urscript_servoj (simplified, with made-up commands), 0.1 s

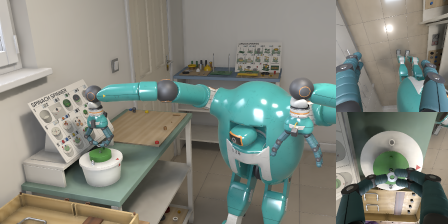R joints 129 28 115 72 66 86 3, 504 -529 160, 0 -1 -100, -33 95 -1, 14, tips 0 -17 129, 12 12 131, -12 15 131. L joints 110 87 -57 117 -64 105 -28, 390 260 234, 0 0 -100, 0 -100 0, 126, tips 0 75 145, 12 -74 147, -12 -74 147. Torso joints 433. Base. Camera 1474 478 775, -79 -52 -33, -54 84 -5
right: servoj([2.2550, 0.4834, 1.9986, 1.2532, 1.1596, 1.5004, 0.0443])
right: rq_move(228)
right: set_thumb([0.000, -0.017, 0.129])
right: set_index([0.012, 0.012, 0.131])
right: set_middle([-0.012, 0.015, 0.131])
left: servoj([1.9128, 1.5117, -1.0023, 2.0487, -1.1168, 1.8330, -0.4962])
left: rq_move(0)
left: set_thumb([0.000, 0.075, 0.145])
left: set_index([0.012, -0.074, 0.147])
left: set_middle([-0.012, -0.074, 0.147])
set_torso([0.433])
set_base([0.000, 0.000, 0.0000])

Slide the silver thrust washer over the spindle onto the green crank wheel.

right: servoj([2.2445, 0.4826, 2.0052, 1.2606, 1.1725, 1.4824, 0.0369])
right: rq_move(255)
right: set_thumb([0.000, -0.014, 0.128])
right: set_index([0.012, 0.011, 0.129])
right: set_middle([-0.012, 0.013, 0.129])
